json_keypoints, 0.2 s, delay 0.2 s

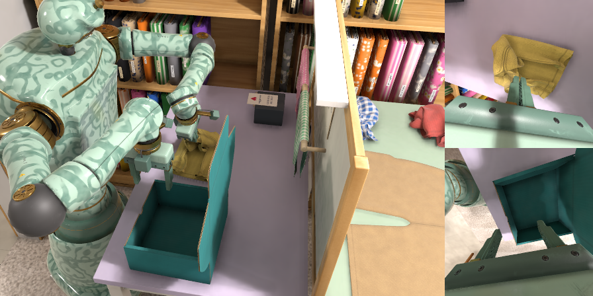R 380 -218 220, -1 0 -100, 100 -8 -1, 75. L 408 103 105, 4 34 -94, -12 -93 -34, 2. Base. Camera 668 -867 944, -13 74 -66, 99 17 0
{"right": {"points": [380.4, -217.3, 340.0, 332.2, -214.2, 220.3, 427.2, -221.4, 219.7]}, "left": {"points": [402.9, 61.8, 218.0, 406.3, 92.3, 101.4, 409.1, 113.3, 109.1]}, "base": [0.0, 0.0, 0.000]}

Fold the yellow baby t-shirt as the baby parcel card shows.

{"right": {"points": [380.5, -217.2, 339.9, 332.2, -214.0, 220.2, 427.3, -221.2, 219.6]}, "left": {"points": [398.0, 27.2, 192.0, 402.2, 61.5, 76.3, 405.2, 84.9, 86.2]}, "base": [0.1, 0.1, 0.000]}
